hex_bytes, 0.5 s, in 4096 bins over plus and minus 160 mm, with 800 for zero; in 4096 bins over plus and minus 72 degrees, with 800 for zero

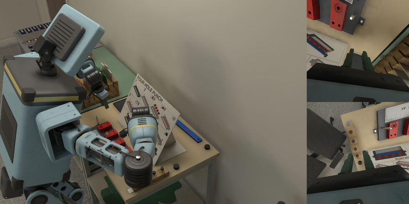R -86 1097 1101, 0 100 0, -52 0 85, 30. L -319 1170 1547, 15 98 14, -66 0 75, 26. Base. Camera 1280, -2 60 80, 100 4 0

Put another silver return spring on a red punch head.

800800800800800800BAD393B838F37D180172FC49800800800
